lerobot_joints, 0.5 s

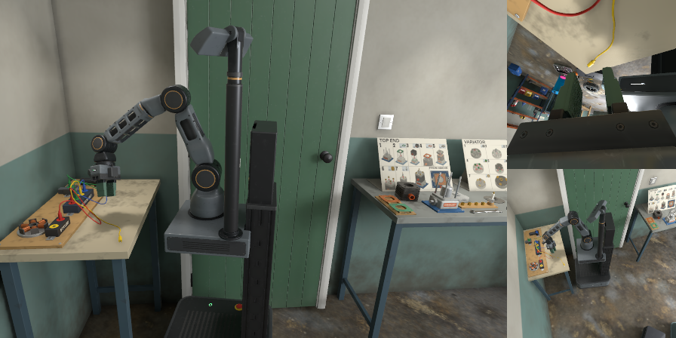R joints -5 15 115 29 62 8, 423 109 134, -17 41 -90, -37 -87 -33, 30. Torso joints 483. Base. Camera -180 1186 631, 4 -95 -32, -100 -6 5
{"j1.pos": -4.6, "j2.pos": 14.7, "j3.pos": 115.2, "j4.pos": 28.8, "j5.pos": 61.8, "j6.pos": 8.2, "grip.pos": 32, "t1.pos": 482.9, "forward.pos": 0.0, "left.pos": 0.0, "turn_left.pos": 0.0}

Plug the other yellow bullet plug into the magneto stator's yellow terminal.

{"j1.pos": -8.3, "j2.pos": 17.7, "j3.pos": 120.8, "j4.pos": 41.4, "j5.pos": 65.0, "j6.pos": 18.7, "grip.pos": 32, "t1.pos": 482.9, "forward.pos": 0.1, "left.pos": 0.0, "turn_left.pos": 0.0}
